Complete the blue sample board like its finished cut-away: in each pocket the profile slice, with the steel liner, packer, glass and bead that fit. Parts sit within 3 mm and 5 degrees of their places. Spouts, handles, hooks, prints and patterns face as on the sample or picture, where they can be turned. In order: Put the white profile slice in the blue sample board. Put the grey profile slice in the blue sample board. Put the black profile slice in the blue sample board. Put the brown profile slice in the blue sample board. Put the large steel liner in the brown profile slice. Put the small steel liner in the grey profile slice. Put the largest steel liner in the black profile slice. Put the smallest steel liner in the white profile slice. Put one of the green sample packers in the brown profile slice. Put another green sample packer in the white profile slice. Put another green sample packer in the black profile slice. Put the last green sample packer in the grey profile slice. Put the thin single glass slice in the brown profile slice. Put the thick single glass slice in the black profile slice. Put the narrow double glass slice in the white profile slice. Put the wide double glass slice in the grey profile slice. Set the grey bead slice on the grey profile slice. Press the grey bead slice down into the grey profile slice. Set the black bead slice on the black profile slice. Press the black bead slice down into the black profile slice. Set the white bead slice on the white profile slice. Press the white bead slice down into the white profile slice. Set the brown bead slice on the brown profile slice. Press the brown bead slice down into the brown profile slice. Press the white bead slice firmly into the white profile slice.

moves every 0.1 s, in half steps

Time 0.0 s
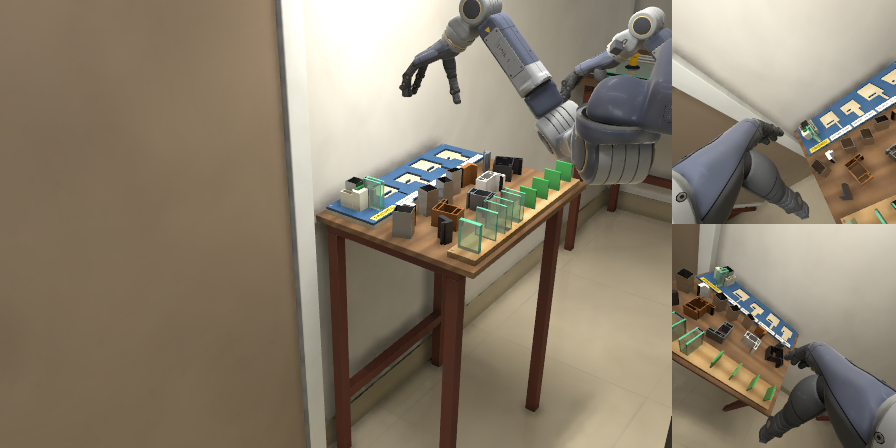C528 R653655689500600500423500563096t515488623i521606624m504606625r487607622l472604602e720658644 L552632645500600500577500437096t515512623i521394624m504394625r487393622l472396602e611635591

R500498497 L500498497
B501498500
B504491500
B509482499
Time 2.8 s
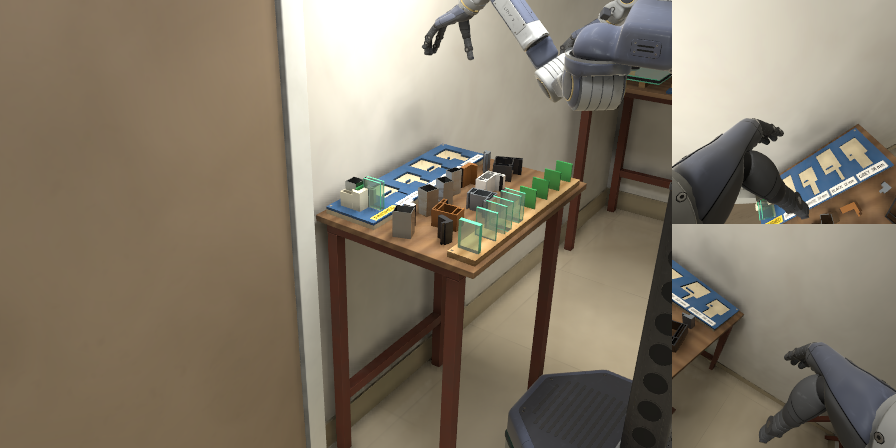C528 R676655777500600500424500564096t515488623i521606624m504606625r487607622l472604602e741658730 L574632734500600499576500435096t515512623i521394624m504394625r487393622l472396602e632635678

hold
hold
hold
L500498497
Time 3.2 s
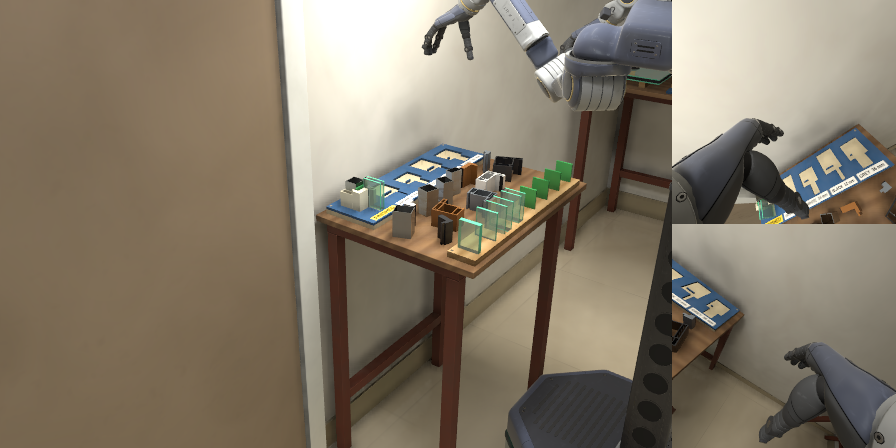C528 R675655777500600500424500564096t515488623i521606624m504606625r487607622l472604602e741658730 L574632733500600500576500435096t515512623i521394624m504394625r487393622l472396602e632635678

L496494496501498501500
L491488492505494503500e485510498
L485484489510490505500e475518496
L481480488511490506500e469518495
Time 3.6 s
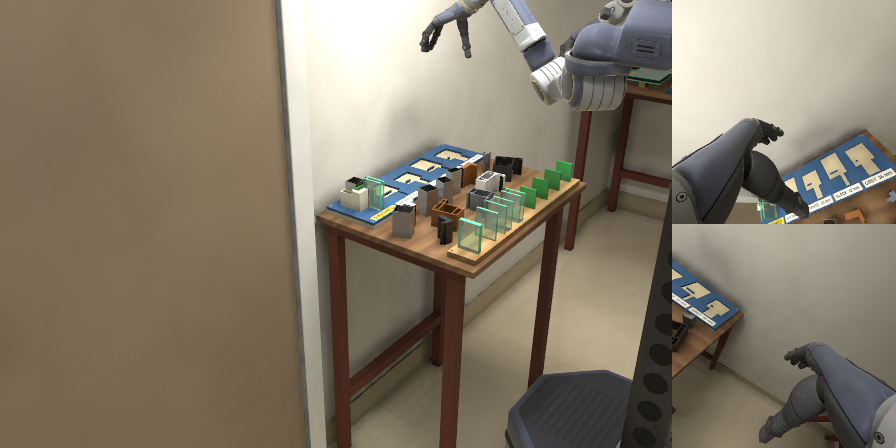C528 R675655777500600500424500564096t515488623i521606624m504606625r487607622l472604602e741658730 L571630733497600504580505440096t515512623i521394624m504394625r487393622l472396602e629637678

L480476486512488508500e464520492
L481476485514488509500e457524491
L487476485515488508500e453528486
L492480485515488508500e447530483
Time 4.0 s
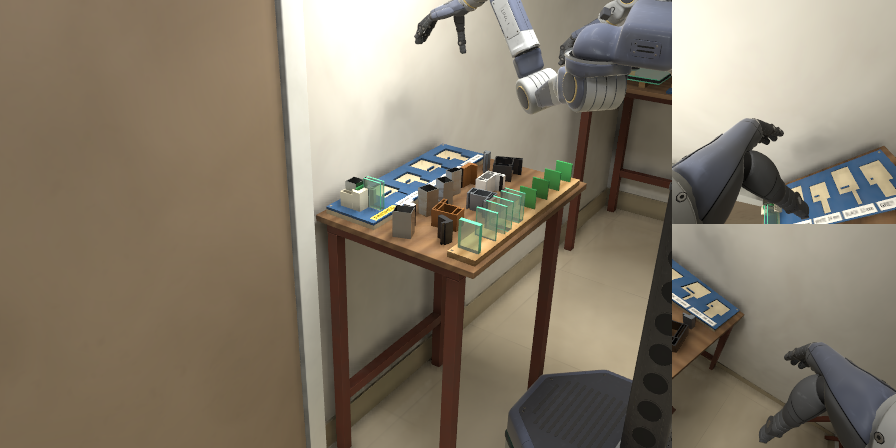C528 R675655777500600500424500564096t515488623i521606624m504606625r487607622l472604602e741658730 L567625731490599514584516448096t515512623i521394624m504394625r487393622l472396602e620642676

L496484487515490511500e445532477
L503494489514494509500e442534471
L513506491511496509500e441534467
L522520491509500508500e443536463
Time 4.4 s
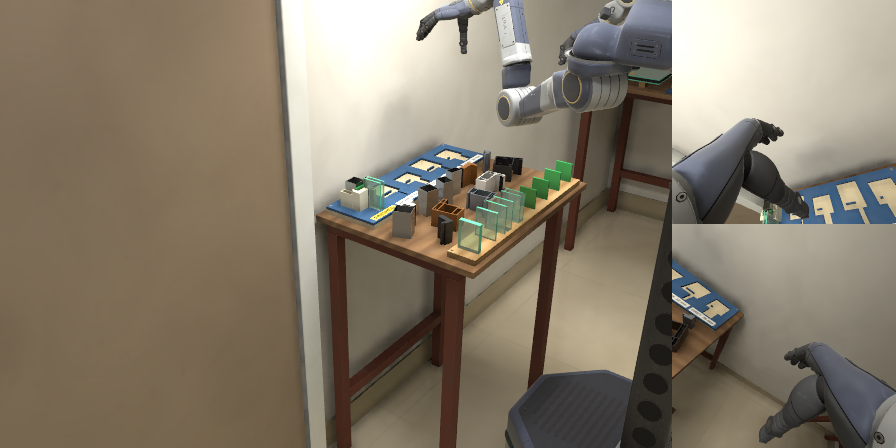C528 R675655777500600500424500564096t515488623i521606624m504606625r487607622l472604602e741658730 L569625729481596522585527454096t515512623i521394624m504394625r487393622l472396602e608650670

L530534492e444536459
L539548489501504501500e447532456
L543562485497506500500e450532453
L546574483495508497500e455530449
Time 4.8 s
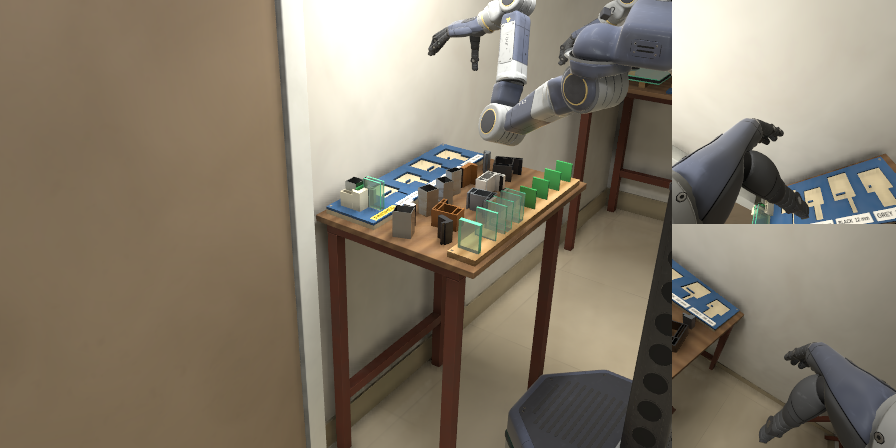C528 R675655777500600500424500564096t515488623i521606624m504606625r487607622l472604602e741658730 L577636728481595523583529451096t515512623i521394624m504394625r487393622l472396602e596657660

L548584476492508494500e460528450
L551588470488508492500e464526451
L552590465485508489500e470522454
L548588460484508488500e477520456
